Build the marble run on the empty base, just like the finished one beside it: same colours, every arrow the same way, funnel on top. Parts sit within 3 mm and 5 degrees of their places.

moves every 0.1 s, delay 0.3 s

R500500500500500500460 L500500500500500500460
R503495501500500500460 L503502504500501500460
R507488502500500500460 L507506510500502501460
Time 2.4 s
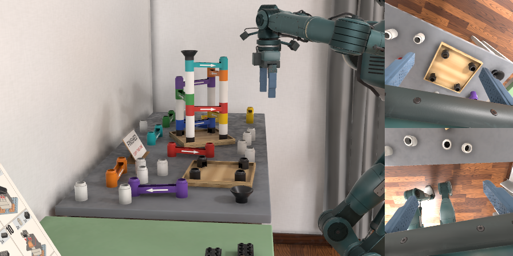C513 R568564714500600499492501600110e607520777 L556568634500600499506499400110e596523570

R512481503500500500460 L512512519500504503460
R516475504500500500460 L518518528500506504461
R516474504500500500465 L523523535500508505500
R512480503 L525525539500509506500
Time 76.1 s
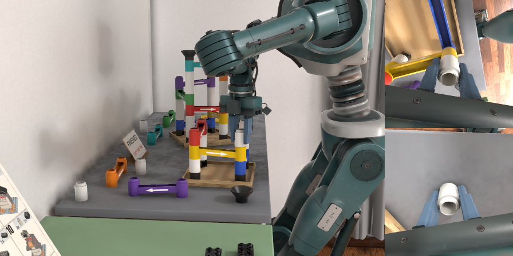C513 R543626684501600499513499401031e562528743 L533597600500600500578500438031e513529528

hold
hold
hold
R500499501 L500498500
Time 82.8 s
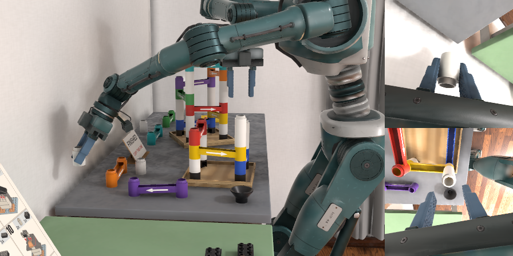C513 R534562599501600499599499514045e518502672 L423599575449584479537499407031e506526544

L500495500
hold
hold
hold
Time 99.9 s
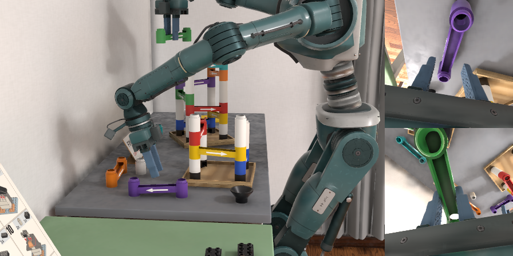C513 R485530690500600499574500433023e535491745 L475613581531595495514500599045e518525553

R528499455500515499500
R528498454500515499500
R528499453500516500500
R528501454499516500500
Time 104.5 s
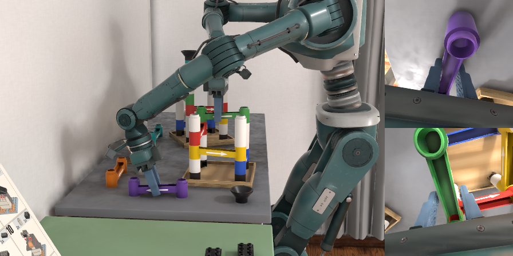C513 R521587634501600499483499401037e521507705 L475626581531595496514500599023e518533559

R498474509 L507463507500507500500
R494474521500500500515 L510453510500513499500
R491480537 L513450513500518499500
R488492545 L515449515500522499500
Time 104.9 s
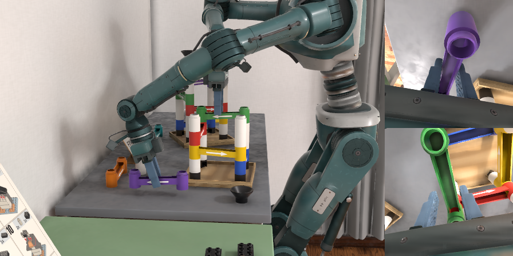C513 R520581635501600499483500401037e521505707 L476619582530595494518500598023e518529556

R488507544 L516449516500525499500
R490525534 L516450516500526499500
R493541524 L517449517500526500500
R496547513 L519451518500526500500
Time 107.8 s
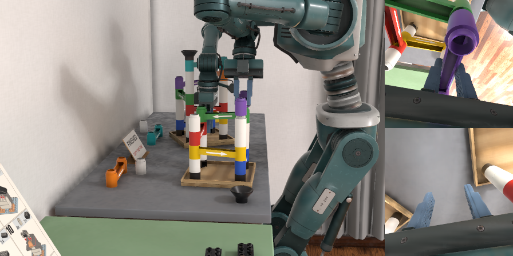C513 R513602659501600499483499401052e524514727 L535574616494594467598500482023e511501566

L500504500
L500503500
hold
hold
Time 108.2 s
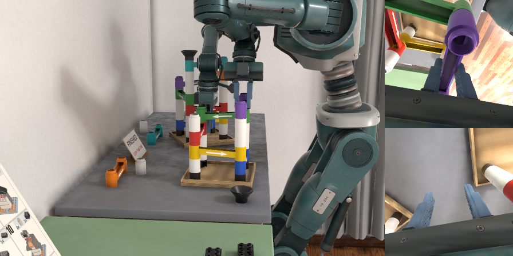C513 R513602659501600499483499401052e524514727 L535576616494594467598500482023e511502566

L500501500500500500514
hold
hold
hold
hold
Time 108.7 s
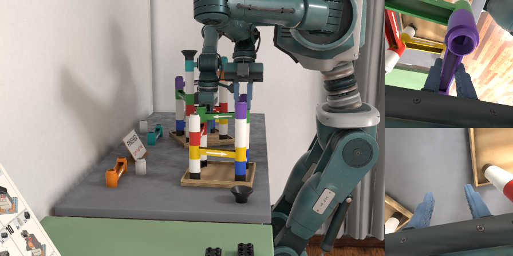C513 R513602659501600499483499401052e524514727 L535576616494594467598500482023e511503566

hold
R500495500
R500487500500501500500
R500475500500504500500
R500462500500506500500
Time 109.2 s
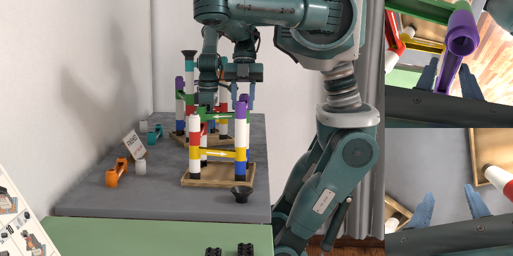C513 R513602659501600499483499401052e524514727 L535576616494594467598500482037e511503566

R500453500500508499500 L500496500
R500447500500510498500 L500488500
R501445500500513498500 L498480499
R501444499499515498500e507469506 L494476498501498500500
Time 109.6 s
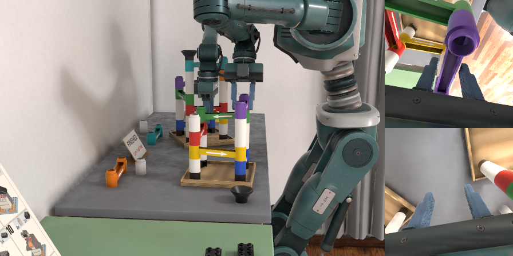C513 R513591659500600499478499402052e525508729 L535576616494594467598500482037e511503566

R501446499499517498500e508469505 L482478495501495500515
R500445499499520498500 L467484491502490500500
R500445501499521497500 L456490488504485500500
R499446504499522497500 L450495486505481500500e516501472
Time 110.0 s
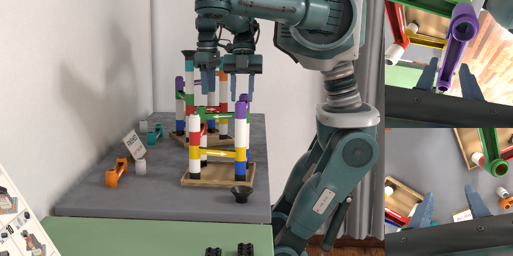C513 R514568659503600498461499408052e527496732 L534569615494594468599500483037e513498564

R498450513499522498500 L448500486505478500500e512503480
R496457526498522498500 L449505487505477501500e508505486
R493469539498522498500 L449510487506477502500
R492486548498522498500 L450516487505477503500
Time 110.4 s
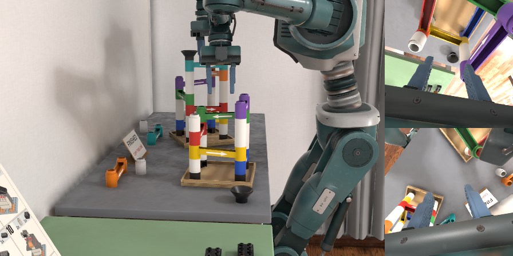C513 R513544660505600496434500425052e532484735 L517564611501596472600500504052e519497551

R492498552498522499500 L452522487505476503500
R491505553498522499500 L455527488505477503500
R491508554498522499500 L456531488505477504500
R491509553498522499500 L459534489504477505500
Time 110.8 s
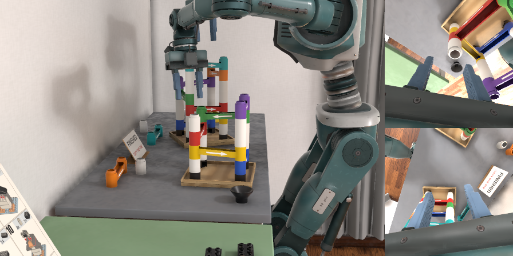C513 R511530675505599491413500450052e541480748 L495567605507598482593500538052e521500547

R491509554498522500500 L460537489504477505500
R490509554498522500500 L461538490504477505500
R490509554498522500500e529511521 L463536490503478505500
R490509554498522500500 L467532492502480505500
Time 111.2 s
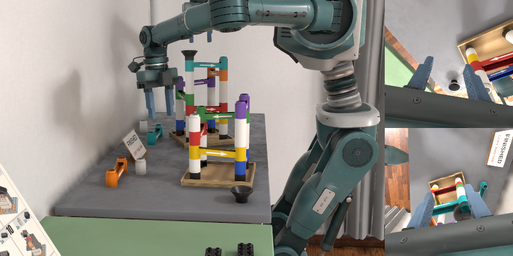C513 R507533698503599486402500482052e554486764 L476580600508599492574500567052e520508548

R490508553498522500500 L474525494502484505500
R491508553498523500500 L482518496501489504500
R491508553498522501500 L489510498500495502500
R490509554498522502500 L495504500500498501500
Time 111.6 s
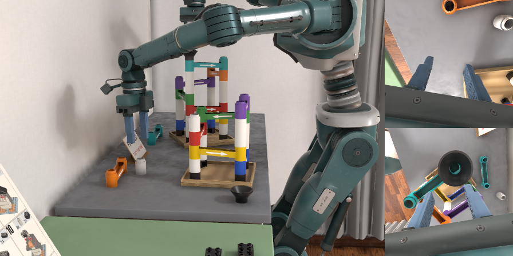C513 R502537722497598482401500515052e567491773 L460595595503600498549500587052e517516554

R490509555498522502500
R490508554498522501500
R490508554499522501500
R490509554499522502500e506503502
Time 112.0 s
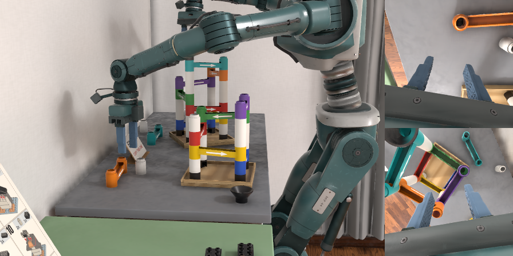C513 R498540745490598480412500547052e575497778 L455600594500600500539500592052e515519557

R490509555499522502500e503500500
R489509555499523503500 Le500497500
R489512552499522503500
R491520550500522502500 L500500501
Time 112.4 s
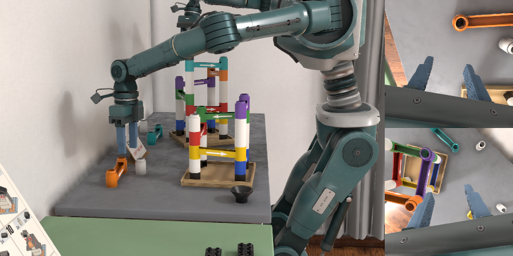C513 R494544769482597482432501573052e579499779 L455600594500600500539500592052e516519557

R492530544500522502500
R492540535500522503500
R494547524500520503500
R496552513500518503500
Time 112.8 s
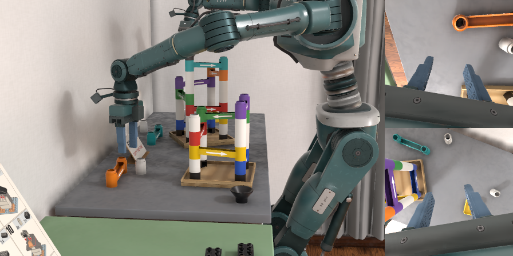C513 R490550792474596488460501592052e577500779 L455600594500600499539501592052e515518557

R497554506500516502500
R499555501500514502500
R499552500500512502500
R499545500500509501500
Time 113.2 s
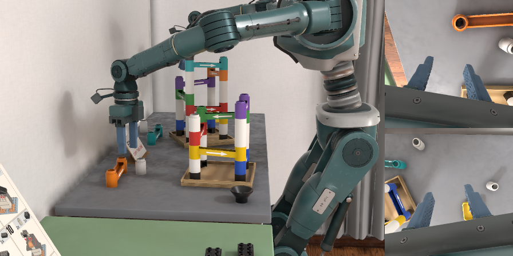C513 R487570804468595496489501599052e575506779 L455600594500600499539501592052e515519557

R499535499501506501500
R500525499501504501500
R500515499
R500506500
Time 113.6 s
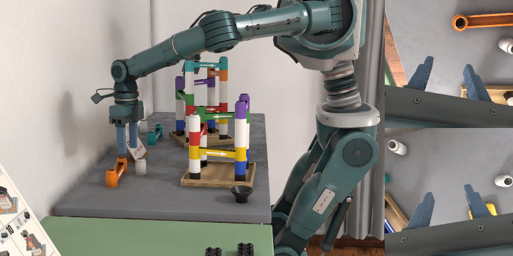C513 R487592804466594502508501600052e571514778 L455600594500600499539501592052e515519557

R500501500
hold
hold
B500498500
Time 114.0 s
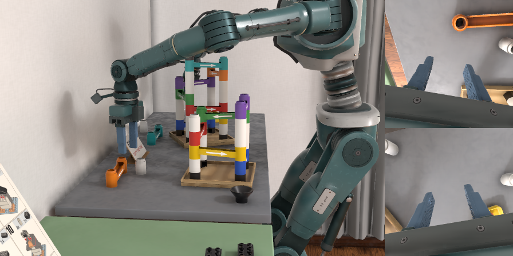C513 R487599804465594504511500599052e570516777 L455600594500600499539501592052e515519557

B500494500
B500487500
B500481500
B500475500
B500471500
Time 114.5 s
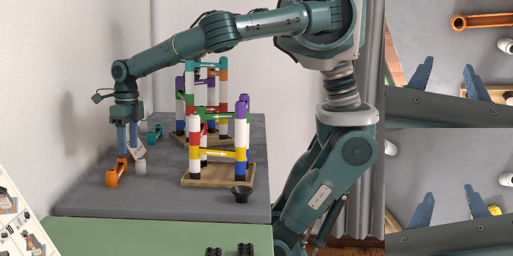C513 R487599806465594504511500599052e570516778 L455600596500600500539500592052e515519558

B500467500
B500466499
B500466499
B500467500
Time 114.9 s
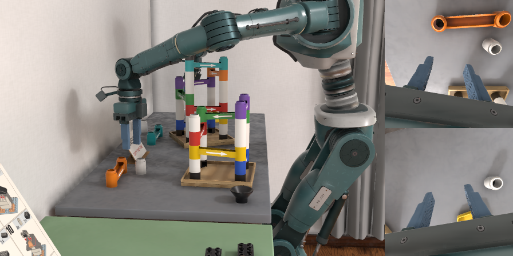C513 R489599817465594504511500599052e571516788 L456600607500600500539500592052e517519568

B500469500
B500473500
B499478500
B499484500
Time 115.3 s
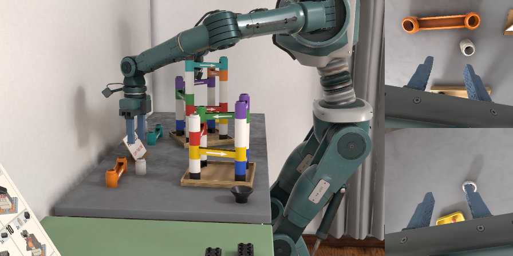C513 R491599832465594504511500599052e573516803 L458600622500600499539501592052e518519583

B500490500
hold
hold
hold
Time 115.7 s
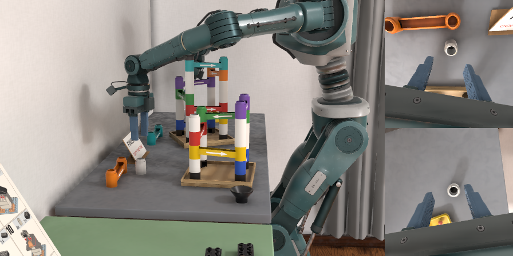C513 R492599841465594504512501599052e575516813 L460600631500600499539501592052e520519593

hold
hold
hold
hold
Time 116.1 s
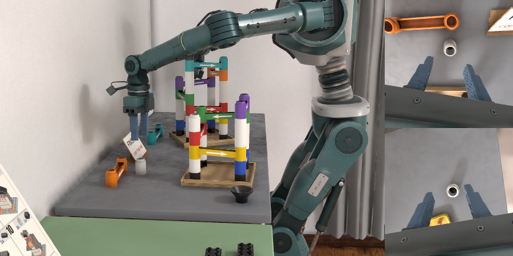C513 R492599841465594504512500599052e575516813 L459600631500600500539500592052e520519593

R500507500 L500507500
R501515501 L500515501
R501522501 L500522501
R500524501 L500524501
R500521501500501500500 L500521502
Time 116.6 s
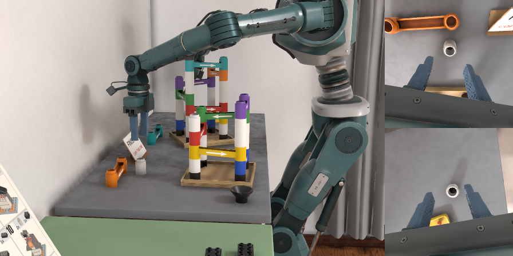C513 R492600841465594504512500599052e574517813 L459601631500600500539500592052e520519594

R501516501 L499515501
R501508500 L499508501
L500503500
R500500500
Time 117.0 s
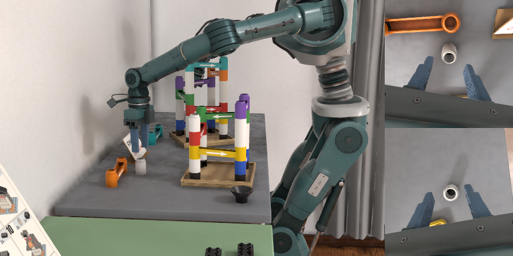C513 R492610842465594504512501599052e571522811 L459610632500600500539500592052e519524597

hold
R500502500 L500501500
R500510500 L500509500
R500519500 L500519500
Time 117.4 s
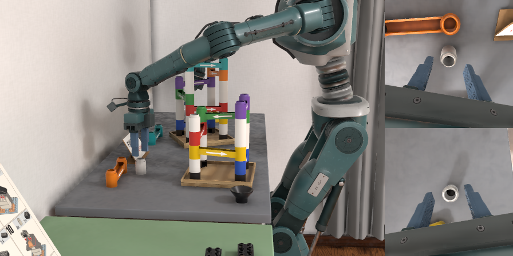C513 R493612842465594504513501599052e571523811 L459612632500600500539500592052e519526598

R499525499 L500525500
R500526500 L500526501
R500522500 L500522500
R500514500500500500500 L500514500
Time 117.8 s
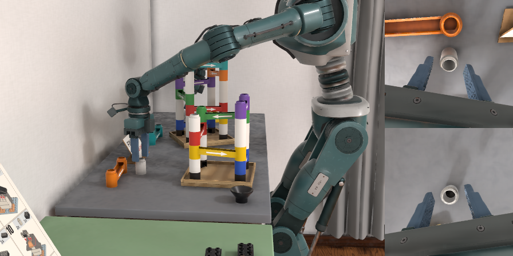C513 R493618842465594504513501599052e569526809 L459618632500600500539500592052e519528599

R500507500 L500507500
hold
L500500500
R500500500500500500460 L500500499500500500460
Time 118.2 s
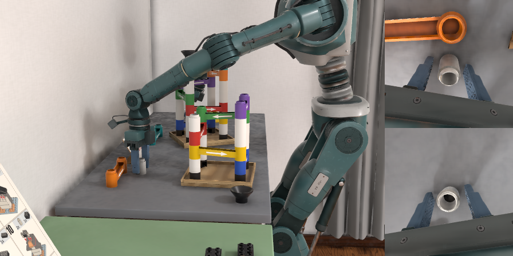C513 R493626841466594504513501599052e565534805 L459626632500600500539500592052e519534603

R500500500500500500460 L500500499500500500460
R500500500500500500460 L500500500500500500460
R500500500500500500462 L500500500500500500460
hold
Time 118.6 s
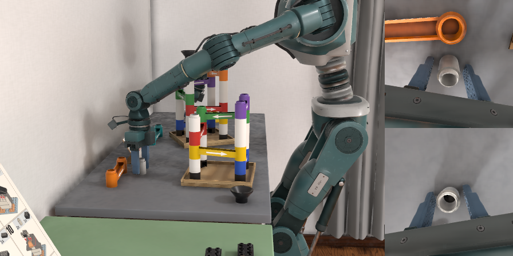C513 R492626841465594503513501599042e565535804 L459626632500600500539500592046e519534604

hold
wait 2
R500491500 L500491500
R501481500 L502482498
R501467500500499500500 L508471492
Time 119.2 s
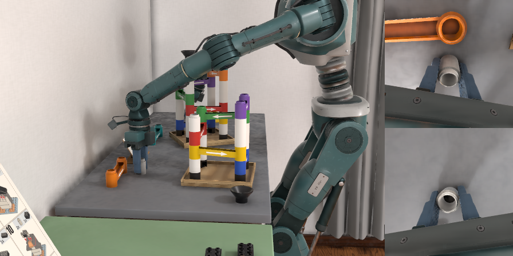C513 R492626841465594503513501599031e565535804 L459626632500600500539500592031e519534604

R500456500500498500500 L514464485
R500449500499497500500 L519460479
R500445500499495500500 L523459475
R500445499500494500500 L525459474
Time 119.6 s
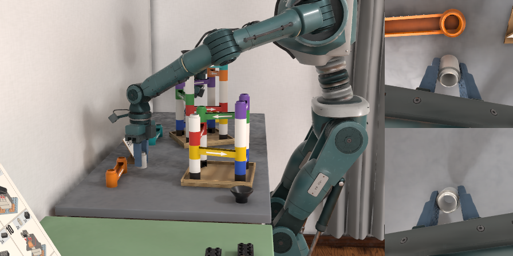C513 R493618841465594504512501599031e569528809 L461619630500600500539501592031e520529598

R500445499500493500500 L526459473
R500445499500491499500 L526460473e528479467
R500445499500490499500 L525461474e528480471
R500444497500489500500 L522465476
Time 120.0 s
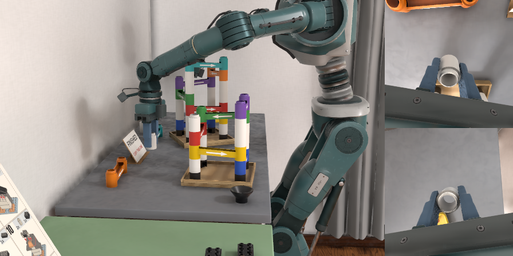C513 R492595841465594501505501600031e577515814 L470601620499600500539501592031e528518580

R500446494500488500500 L519471479
R500449485499487500500 L514479485
R501452475499486500500 L509485490
R502461464500486500500 L504493495
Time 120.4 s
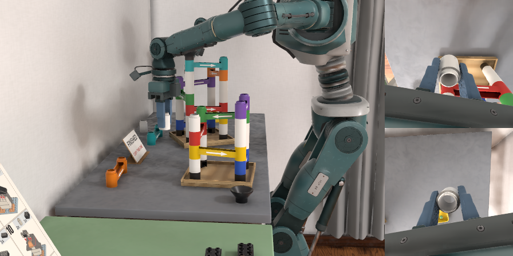C513 R493573841465594497493500600031e581508816 L479587610499600499539501592031e541510567

R502471455500486500500e508490501
R502481448500485500500 L500500500
R503487444500485500500
R504491444499486499500
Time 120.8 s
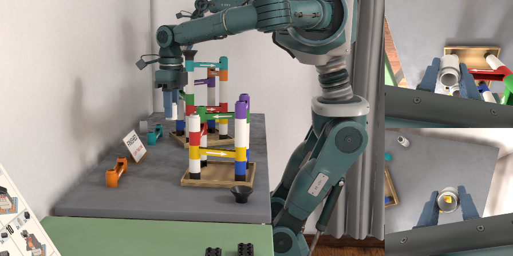C513 R493550831466594490471500596031e584503817 L484578604500600499539501592031e547508563

R503492444499486499500
R503492443499485500500
R504492444499486500500
R504492443500486500500e487491495
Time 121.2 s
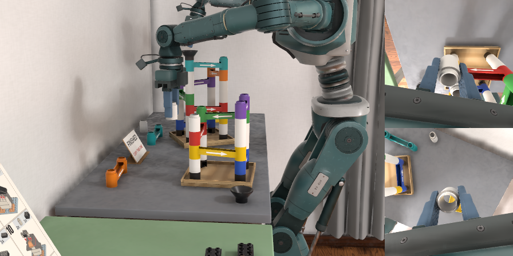C513 R495543808470594483451500587031e587501817 L484578604500600499539501592031e547508563

R503492444500486500500e485489494
R503492444499485500500
R504492444499485500500
R504492444500486500500
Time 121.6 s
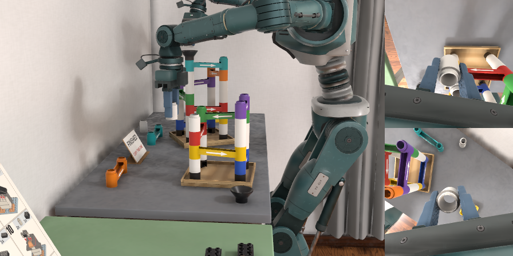C513 R497540783474594477433500575031e583499816 L484578604500600499539501592031e547508563

R504492448500487500500
R502495468499492500500
R501498490499497500500
hold
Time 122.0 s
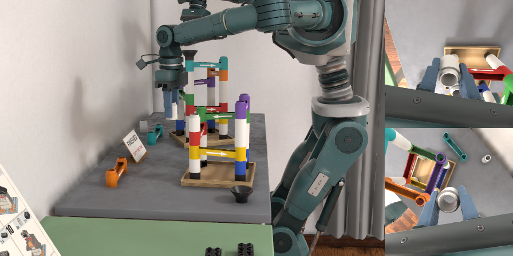C513 R498536759480594472419500558031e574495812 L484578604500600499539501592031e547508563

hold
R500497477500494500500e489492492
R502493453500488500500
R503491443501486500500
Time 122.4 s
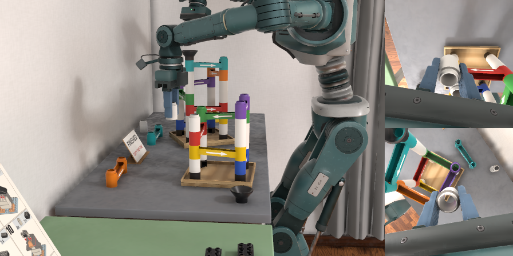C513 R499535751482594470415500552031e570493810 L484578604500600499539501592031e547508563

R504492444500486500500
R505492445499486500500
R504492444499486500500
R504492444500486500500
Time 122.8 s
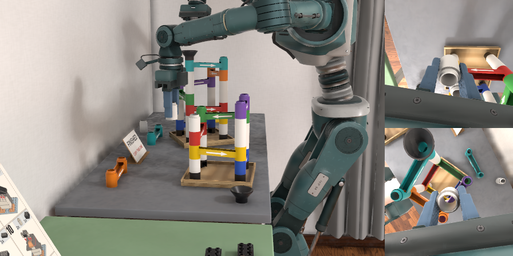C513 R500532735486594469408500539031e562489804 L484578604500600499539501592031e547508563

R504491445500486500500
R504491445499485500500e475489460
R504492445499486500500e477491458
R504492445500486500500
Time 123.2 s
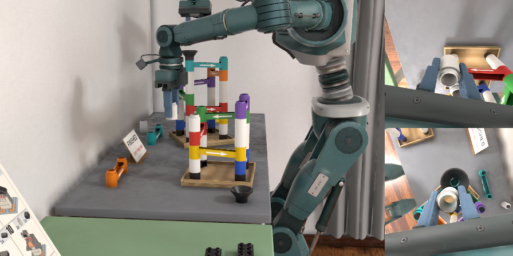C513 R502529711494594466402500519031e549485791 L484578604500600499539501592031e547508563

R504492445500486500500
R504492446499486501500
R504492446499486501500
R504491446499486500500
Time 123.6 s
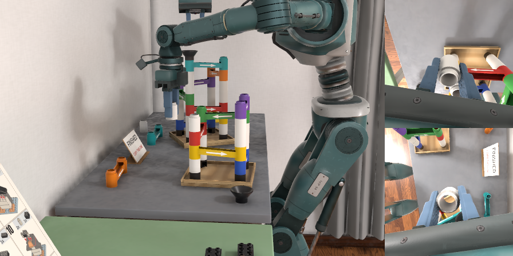C513 R504526687502594466400501497031e538481772 L484578604500600499539501592031e547508563

R504493446500486500500
R504499446500486500500
R504507448500487501500
R503521455499488501500
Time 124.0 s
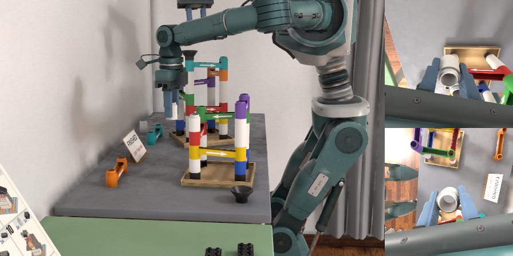C513 R505522666508594466402501479031e532481749 L484578604500600499539501592031e547508563

R502535465499488501500
R501547480499489500500
R501553491500491500500 L500500500
R500555497500493500500
